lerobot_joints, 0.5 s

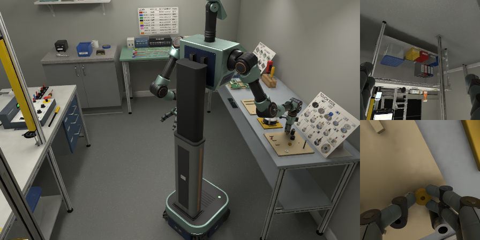R joints 13 23 69 24 -82 -32, 480 -414 891, 4 1 -100, 91 41 4, 12, tips 0 -14 144, 12 16 146, -12 15 146. L joints -41 7 102 1 -111 84, -27 298 882, -76 10 -64, -14 -99 0, 126, tips 0 75 145, 12 -74 147, -12 -74 147. Torso joints 920. Base. Camera -1138 -912 1964, 60 59 -54, 69 -72 -1
{"right_j1.pos": 12.7, "right_j2.pos": 22.9, "right_j3.pos": 69.3, "right_j4.pos": 23.6, "right_j5.pos": -81.5, "right_j6.pos": -32.5, "right_grip.pos": 9, "right_thumb_x.pos": 0.0, "right_thumb_y.pos": -13.6, "right_thumb_z.pos": 144.3, "right_index_x.pos": 11.5, "right_index_y.pos": 15.7, "right_index_z.pos": 146.1, "right_middle_x.pos": -11.5, "right_middle_y.pos": 14.6, "right_middle_z.pos": 145.9, "left_j1.pos": -40.7, "left_j2.pos": 7.4, "left_j3.pos": 102.4, "left_j4.pos": 1.5, "left_j5.pos": -111.2, "left_j6.pos": 84.1, "left_grip.pos": 100, "left_thumb_x.pos": 0.0, "left_thumb_y.pos": 75.1, "left_thumb_z.pos": 145.5, "left_index_x.pos": 11.5, "left_index_y.pos": -74.1, "left_index_z.pos": 146.5, "left_middle_x.pos": -11.5, "left_middle_y.pos": -74.1, "left_middle_z.pos": 146.5, "t1.pos": 920.3, "forward.pos": 0.0, "left.pos": 0.0, "turn_left.pos": 0.0}

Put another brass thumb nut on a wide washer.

{"right_j1.pos": 15.9, "right_j2.pos": 16.9, "right_j3.pos": 74.6, "right_j4.pos": 17.8, "right_j5.pos": -90.2, "right_j6.pos": -67.2, "right_grip.pos": 0, "right_thumb_x.pos": 0.0, "right_thumb_y.pos": -1.1, "right_thumb_z.pos": 138.6, "right_index_x.pos": 11.5, "right_index_y.pos": 3.2, "right_index_z.pos": 141.2, "right_middle_x.pos": -11.5, "right_middle_y.pos": 4.2, "right_middle_z.pos": 142.1, "left_j1.pos": -40.7, "left_j2.pos": 7.4, "left_j3.pos": 102.4, "left_j4.pos": 1.5, "left_j5.pos": -111.1, "left_j6.pos": 84.1, "left_grip.pos": 100, "left_thumb_x.pos": 0.0, "left_thumb_y.pos": 75.2, "left_thumb_z.pos": 145.4, "left_index_x.pos": 11.5, "left_index_y.pos": -74.1, "left_index_z.pos": 146.5, "left_middle_x.pos": -11.5, "left_middle_y.pos": -74.1, "left_middle_z.pos": 146.5, "t1.pos": 920.3, "forward.pos": -0.1, "left.pos": -0.1, "turn_left.pos": 0.0}
